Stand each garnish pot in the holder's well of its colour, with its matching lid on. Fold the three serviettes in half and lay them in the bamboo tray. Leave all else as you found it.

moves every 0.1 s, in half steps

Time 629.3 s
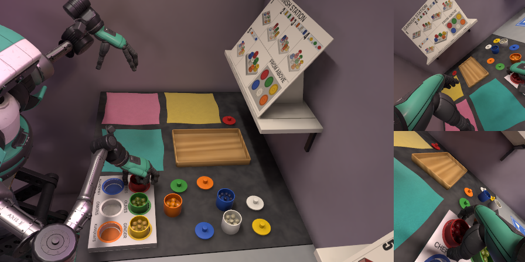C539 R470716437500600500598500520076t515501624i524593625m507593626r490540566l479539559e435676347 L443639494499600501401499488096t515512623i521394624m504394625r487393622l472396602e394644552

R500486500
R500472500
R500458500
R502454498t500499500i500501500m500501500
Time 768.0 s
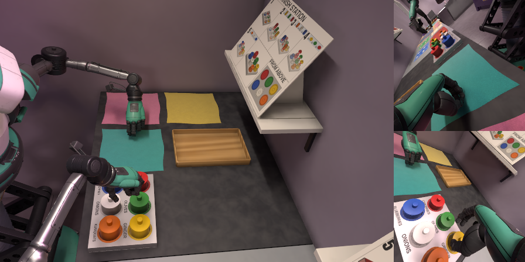C539 R464691402500600500578500563040t515520624i523575626m506575625r490540566l479539559e419667309 L451725510500600500488500599000t516453621i523445624m505446622r490460563l479461556e370665545

Lt499506504
Lt500503503i500501501m501501502
Lt500497500i500504500m500505500
Lt500496500i500504500m500505500
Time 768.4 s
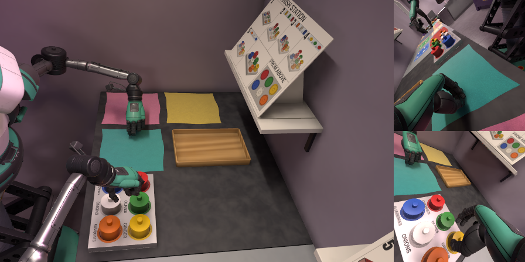C539 R464691402500600500578500563040t515520624i523575626m506575625r490540566l479539559e419667309 L451724510500600500488500599000t515457625i524446625m506447626r490460566l479461560e370665545

Lt500496500i500505500m500505500
Li500505499m500505499
Lt500496499i499503499m500503499
Lt501485495i498508497m499508496r500500498l500500498
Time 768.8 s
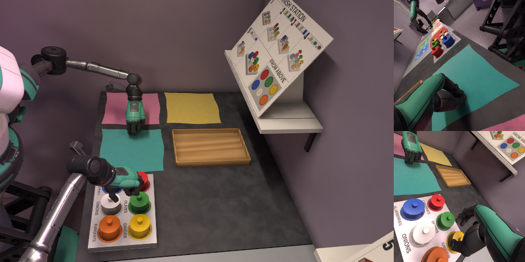C539 R464691402500600500578500563040t515520624i523575626m506575625r490540566l479539559e419667309 L451724510500600499488501599000t515457625i524449626m506450626r490460566l479461560e370665545

Lt502477491i496511496m499511494r500500497
Lt502474489i496513495m498513493l501500497
Lr500500497l501499497
Lm497511494r500500497
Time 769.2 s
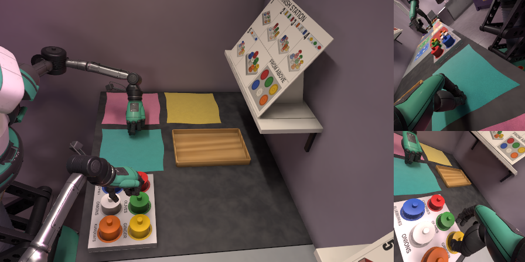C539 R464691402500600500578500563040t515520624i523575626m506575625r490540566l479539559e419667309 L451724510500600500488500599000t516456625i524450626m508453625r490460562l479460556e370665545

Lr500500497l500500498
Lr500500497l500500498
Ll500500498
Lt502476490r500499497l500499498
Ll500499498
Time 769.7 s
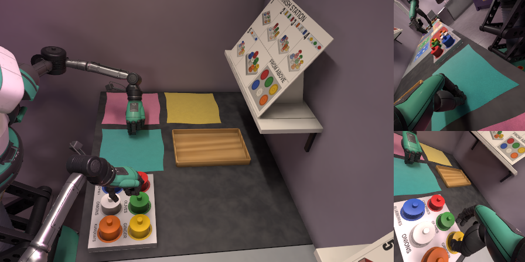C539 R464690402500600500578500563040t515520624i523575626m506575625r490540566l479539559e419667309 L451724510500600500488500599000t515455625i524450626m505454625r490459558l479460553e369665545

Ll500499498
Lr499499498
Ll500499499
Lr500499499
Lr500498499
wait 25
L501494498
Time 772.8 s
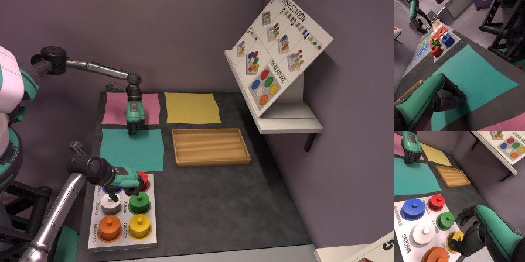C539 R464690402500600500578500563040t515520624i523575626m506575625r490540566l479539559e419667309 L451724510500600500488500599000t515454625i524450626m505454625r490457556l478458551e370665545

L501488498
L501484498
L499482497
L499480497e502488501
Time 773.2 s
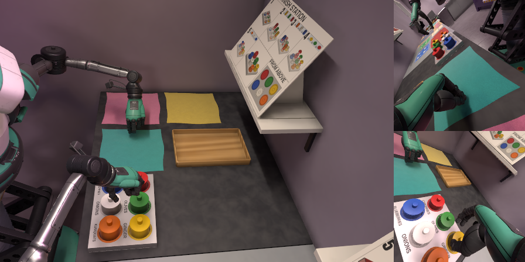C539 R464691402500600500578500563040t515520624i523575626m506575625r490540566l479539559e419667309 L451721509500600500488500599000t515454625i524450626m505454625r490457556l478458551e369665545

L499482497t500502500i500499500m501496501r500501502l501501502
L501482498t499503499m501495501r500502505l501502504
L499486497r500502507l501502506
L500490500r500502506l500502505
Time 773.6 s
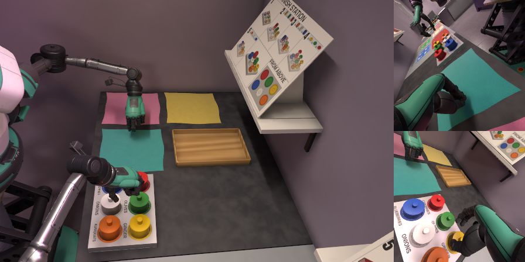C539 R464691402500600500578500563040t515520624i523575626m506575625r490540566l479539559e419667309 L451718509500600500488500599000t515459625i524451625m506450625r490459561l479460556e369663545

Lt499498499m500499500r500501504
L500498500t500496498i501499500
Lm499501499
hold
Lt500495498m500502499r500500499l501499499
Li501497501
Lt500501501i502493503m501498501
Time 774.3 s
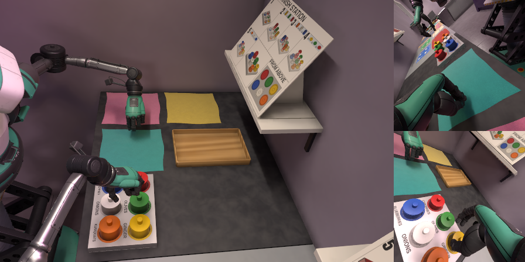C539 R464691402500600500578500563040t515520624i523575626m506575625r490540566l479539559e419667309 L451717509500600500488500599000t514459624i524452625m506450625r490460563l479460557e369663545

Lt500515503i503471505m501483504r500503510l501502503
Lt498536503i501461503m500463505r498491541l501502525
Lt500547499i499457498m498453500r497462557l498481547
Lt501535497i496472496r496439546l492444544
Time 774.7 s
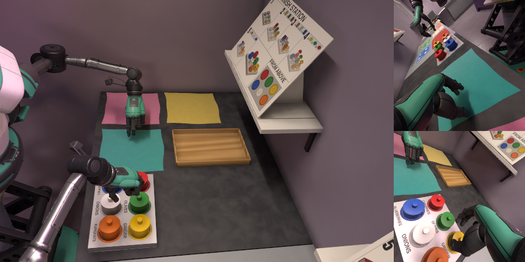C539 R464691402500600500578500563040t515520624i523575626m506575625r490540566l479539559e419667309 L451717509500600500488500599060t513490627i526413629m506416630r489453604l480462584e369663545

Lt502523496i496485497r498448519l491435519
Li496488496m499490497r501473501l496458500
Lr501485497l499482494
hold
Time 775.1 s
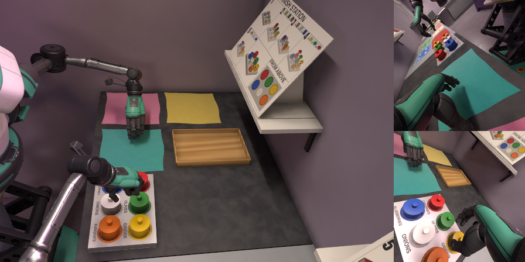C539 R464691402500600500578500563040t515520624i523575626m506575625r490540566l479539559e419667309 L451717509500600500488500599096t515512623i521396624m504395625r487400623l472399604e369663545

Ll500496498
Lt500496501i500504501m500504500r500502500l500501500
L498504492i500504502r500504500
L496510479t500493501i500506501m500502500r500502500l500501500
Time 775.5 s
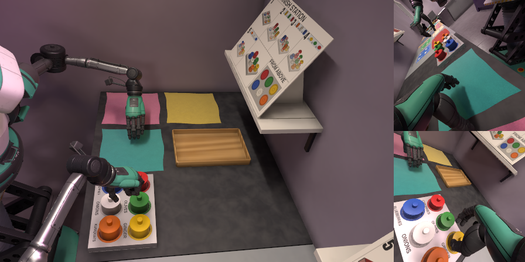C539 R464691402500600500578500563040t515520624i523575626m506575625r490540566l479539559e419667309 L451718509500600500488500599096t515510623i521397625m504397625r487396622l472399604e369663545

L498512480t500496501m500501500r500505500l500501501
L499512490t500493502i500505501m500502501r500507500l500505503
L498514499t500498500i500495498m500502500r500501500l500499500
L499514502t500496500i501498498m500505500r500503500l500501500
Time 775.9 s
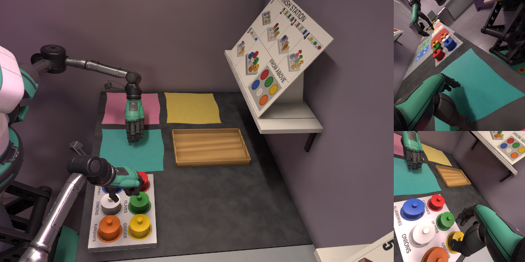C539 R464691402500600500578500563040t515520624i523575626m506575625r490540566l479539559e419667309 L450721506500600500488500599086t515503625i520405627m504399625r488402622l472401605e369664545

L500510500i501502498m500505500r500504500l500503501
L500508500t500496500i500506499m500505500l500504502
L500508500t500496500i500502499m500505500r500505500l500505502
L500508500i500502500m500505500l501504502
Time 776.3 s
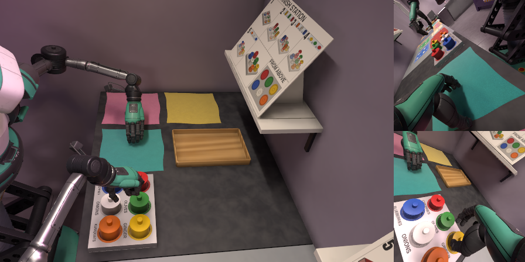C539 R464691402500600500578500563040t515520624i523575626m506575625r490540566l479539559e419667309 L451723506500600500488500599078t515499625i521408626m504405625r488406622l472404606e370664545

L498506499t500495500i500503500m500502500
L498506499t500500499i500501500m500501500
Lt500501500m500501500
Lt500502500
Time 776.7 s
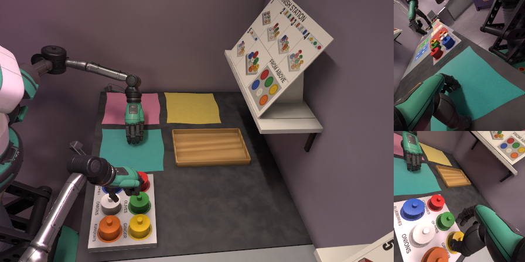C539 R464691402500600500578500563040t515520624i523575626m506575625r490540566l479539559e419667309 L450724506500600500488500599074t515497624i521409625m504408625r488408622l473407608e370664545

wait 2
Lt500499500i500501500r500503500l500503501
Lt500493500i500504500m500502500r500506500l500505501
Lt500499500i500501500m500501500r500502500l500502501
Lt500492500i500504500m500503500r500504500l500503500
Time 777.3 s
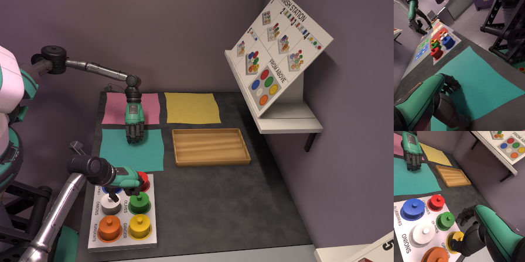C539 R464691402500600500578500563040t515520624i523575626m506575625r490540566l479539559e419667309 L450724506500600500488500599069t515495624i521411625m504409625r488412622l473410609e370664545

Lt499500500i500501500m500503500r500499500l500499500
Lt500496500i500502500m500501500r500503500l500503500
Lt500501500i500501500m500501500r499500500l500501500
Lt500498500r500504500l500504500
Lt500493500i500504500m500503500r500504500l500503500
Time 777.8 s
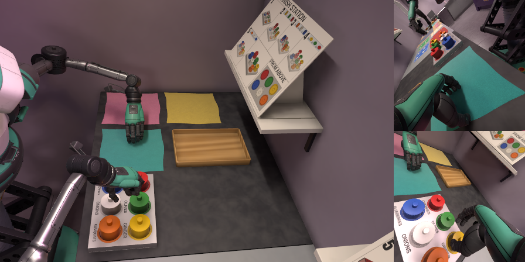C539 R464691402500600500578500563040t515520624i523575626m506575625r490540566l479539559e419667309 L450724506500600500488500599064t515491625i521413625m504412625r487415622l473414609e370664545

Lt500499500i500502500m500504500r500501500l500499500
Lt500495500i500503500m500502500r500503500l500502500
Lt500503500i500501500m500502500r500498500l500498500
Li501500500
Li500499500
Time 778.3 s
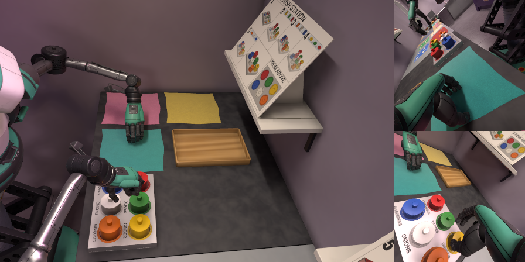C539 R464691402500600500578500563040t515520624i523575626m506575625r490540566l479539559e419667309 L450724506500600500488500599058t515489625i521416625m504415625r487416622l473414609e370664545

hold
hold
L500502500
L500504500
L500504500
L500506500
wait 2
Lt500497500i500502500m500501500r500505500l500505500
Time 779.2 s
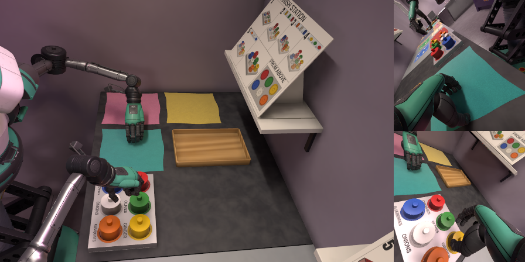C539 R464691402500600500578500563040t515520624i523575626m506575625r490540566l479539559e419667309 L451724506500600499488501599060t515491625i521416625m504416625r487415622l473413609e370665545

Lt501490499i500505500m500503500r500506500l500506500
Lt501483499i500509500m500504500
Lt501482498i500510500m500505500r500503500l500503500
Lt501486498i500512499m500507499r500505500l500504500
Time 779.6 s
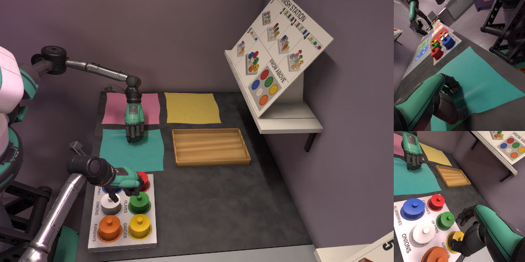C539 R464691402500600500578500563040t515520624i523575626m506575625r490540566l479539559e419667309 L451724505500600499488501599040t516475623i521419626m504420625r487421622l473420609e370665545

L500508504t500495499m500506499r500506500l500506500
Lt499500500i500509499m500504500l500504500
Lt499507501i500504500m500500501r500499500l500499500
Lt499512502i500501500m500497501r500495500l500495500
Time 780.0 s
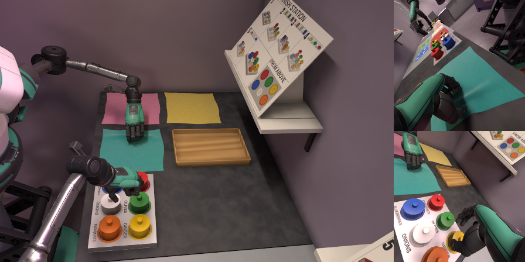C539 R464690402500600500578500563040t515520624i523575626m506575625r490540566l479539559e419667309 L451724505500600498488502599037t515475623i521421625m504424625r487425622l472423609e370665545

Lt500512501i499500500m500496500r500494500l500494500
Lt500509501
Lt500509501i500501500m500497500
Lt500508500m500499500
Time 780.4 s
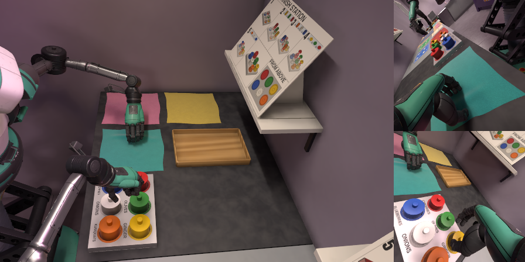C539 R464690402500600500578500563040t515520624i523575626m506575625r490540566l479539559e419667309 L451724506500600499488501599047t515482624i521420625m504420625r487420622l472418609e370665545

Lt500508500i500502500
Lt500500501i500501500r500503500l500504500
Lt501491500i500504500m500501500r500505500l500505500
Lt501483498i500508500m500503500
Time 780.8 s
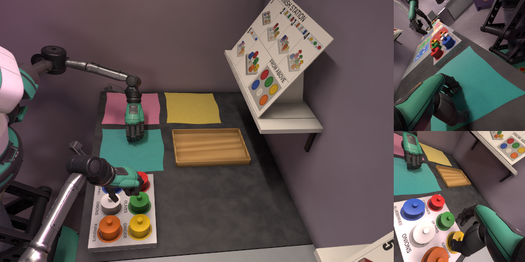C539 R464690402500600500578500563040t515520624i523575626m506575625r490540566l479539559e419667309 L451724506500600499488501599048t515483625i521419625m504421625r487424622l472422609e370665545

Lt502476495i499512499m500505499
Lt501483496l500501500
Lt500495499i500509499m500503500r500503500l500503500
Lt499504502m500502501r500504500l500504500
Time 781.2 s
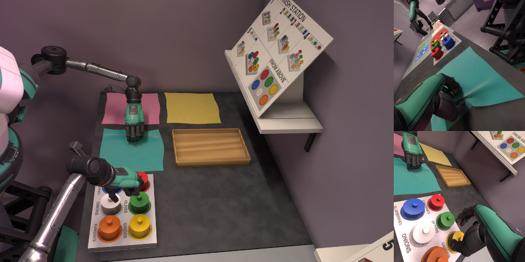C539 R464690402500600500578500563040t515520624i523575626m506575625r490540566l479539559e419667309 L451724505500600499488501599025t516464621i521423625m504426624r487427622l472425609e370665545

Lt499507503i500506500r500504500l500504500
Lt499518503i500501500m500497501r500495500l500495500
Ll500493500
Li500501500r500494500
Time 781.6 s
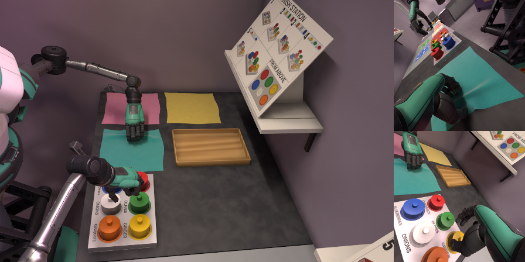C539 R464690402500600500578500563040t515520624i523575626m506575625r490540566l479539559e419667309 L451724506500600499488501599040t515478624i521421625m504425625r487423622l472421609e370665545

Lt500508500m500497500
Lt500507500
Lt500506500i500503500m500497500
Lt500504500
